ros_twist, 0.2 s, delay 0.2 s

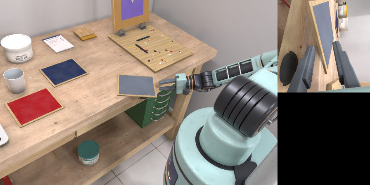R 208 -411 15, 97 11 -20, 20 3 98, 29. Camera 337 471 755, -4 -74 -67, -99 -6 12

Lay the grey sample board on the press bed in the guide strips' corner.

twist: {linear: {x: 0.088, y: 0.008, z: -0.011}, angular: {x: 0.00, y: -0.16, z: -0.01}}
gripper: {position: 0.029}
